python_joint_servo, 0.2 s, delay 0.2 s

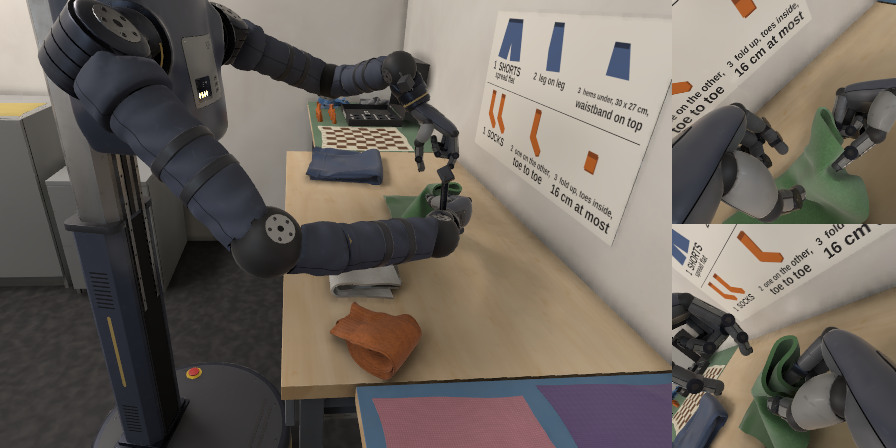R joints 47 16 -63 63 136 -37 -6, 572 100 258, -41 90 -15, 91 40 -5, 0, tips 15 36 125, 17 52 126, 7 45 63, -10 43 56, -22 41 51. L joints 59 43 -59 109 47 -78 56, 566 147 310, -4 -14 -99, -100 5 3, 22, tips 15 -21 124, 15 -73 125, 6 -43 74, -10 -40 66, -21 -39 60. Torso joints 760. Base. Camera 451 -801 624, -9 89 -45, 99 12 4
right.servo_j([0.817, 0.286, -1.092, 1.095, 2.370, -0.644, -0.113])
right.gripper.move(0.000)
right.move_thumb(0.015, 0.036, 0.125)
right.move_index(0.017, 0.052, 0.126)
right.move_middle(0.007, 0.045, 0.063)
right.move_ring(-0.010, 0.043, 0.056)
right.move_little(-0.022, 0.041, 0.051)
left.servo_j([1.030, 0.753, -1.029, 1.904, 0.820, -1.365, 0.985])
left.gripper.move(0.022)
left.move_thumb(0.015, -0.021, 0.124)
left.move_index(0.015, -0.073, 0.125)
left.move_middle(0.006, -0.043, 0.074)
left.move_ring(-0.010, -0.040, 0.066)
left.move_little(-0.021, -0.039, 0.060)
torso.move(0.760)
base.move(0.000, 0.000, 0.000)

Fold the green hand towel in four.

right.servo_j([0.839, 0.309, -1.127, 1.136, 2.341, -0.610, -0.069])
right.move_thumb(0.019, 0.067, 0.111)
right.move_index(0.023, 0.020, 0.109)
right.move_ring(-0.011, 0.043, 0.055)
right.move_little(-0.021, 0.040, 0.052)
left.servo_j([1.024, 0.914, -0.956, 1.969, 0.945, -1.303, 0.846])
left.move_middle(0.006, -0.043, 0.075)
left.move_ring(-0.010, -0.040, 0.065)
left.move_little(-0.021, -0.039, 0.059)
